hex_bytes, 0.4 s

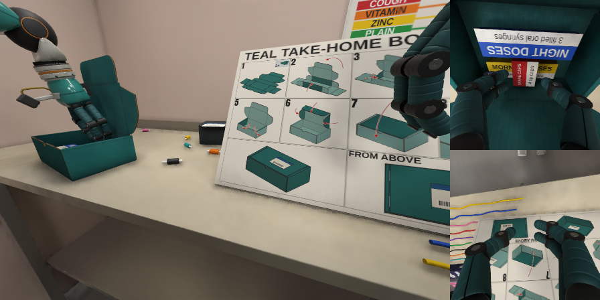R 209 14 129, 4 99 12, -92 -1 39, 30, tips 0 -24 145, 12 23 146, -12 23 146. L -362 98 412, 12 97 22, -87 0 50, 53, tips 0 36 146, 12 -35 146, -12 -34 147. Base. Head 22 19. Camera 162, 0 32 95, 100 0 0

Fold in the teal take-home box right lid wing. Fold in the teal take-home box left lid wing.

800800800800800800C3580080080080080080080080080089E7144E38378138BE926800800800800800800800800800800800800800800
